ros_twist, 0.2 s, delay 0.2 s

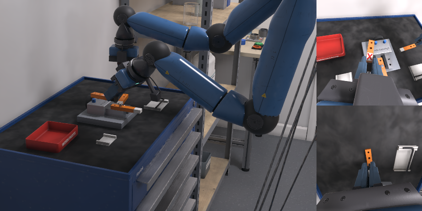R 643 -126 71, 0 1 -100, -98 -18 0, 9. L 584 120 111, 68 -25 -69, -35 -94 -1, 17. Base. Camera 19 1482 639, 28 -89 -35, -95 -31 4

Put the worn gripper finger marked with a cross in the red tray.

right_twist: {linear: {x: 0.000, y: 0.000, z: 0.002}, angular: {x: 0.00, y: 0.00, z: 0.00}}
right_gripper: {position: 0.000}
left_twist: {linear: {x: 0.139, y: 0.209, z: -0.045}, angular: {x: -0.01, y: 0.02, z: -0.84}}
left_gripper: {position: 0.000}
cmd_vel: {linear: {x: 0.000, y: 0.000}, angular: {z: 0.00}}
